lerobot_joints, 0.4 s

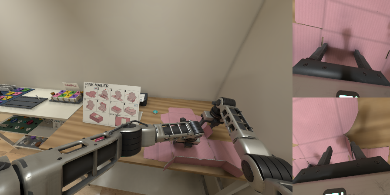R joints 51 8 -8 45 17 -88 -8, 606 -246 70, 13 9 -99, 14 -99 -7, 60. L joints 57 -16 -84 44 42 -73 73, 489 -110 17, 27 3 -96, 13 -99 0, 85. Torso joints 482. Base. Camera 122 22 573, 80 20 -57, 24 -97 0
{"right_j1.pos": 51.0, "right_j2.pos": 8.2, "right_j3.pos": -8.4, "right_j4.pos": 45.0, "right_j5.pos": 17.0, "right_j6.pos": -87.9, "right_j7.pos": -7.7, "right_grip.pos": 54, "left_j1.pos": 57.5, "left_j2.pos": -16.1, "left_j3.pos": -83.7, "left_j4.pos": 43.7, "left_j5.pos": 42.1, "left_j6.pos": -72.9, "left_j7.pos": 72.6, "left_grip.pos": 77, "t1.pos": 482.2, "forward.pos": 0.0, "left.pos": 0.0, "turn_left.pos": 0.0}

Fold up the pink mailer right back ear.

{"right_j1.pos": 49.9, "right_j2.pos": 7.5, "right_j3.pos": -8.6, "right_j4.pos": 43.3, "right_j5.pos": 16.8, "right_j6.pos": -85.2, "right_j7.pos": -7.7, "right_grip.pos": 54, "left_j1.pos": 56.2, "left_j2.pos": -16.9, "left_j3.pos": -84.1, "left_j4.pos": 40.6, "left_j5.pos": 42.5, "left_j6.pos": -70.5, "left_j7.pos": 70.7, "left_grip.pos": 77, "t1.pos": 481.0, "forward.pos": 0.0, "left.pos": 0.0, "turn_left.pos": 0.0}
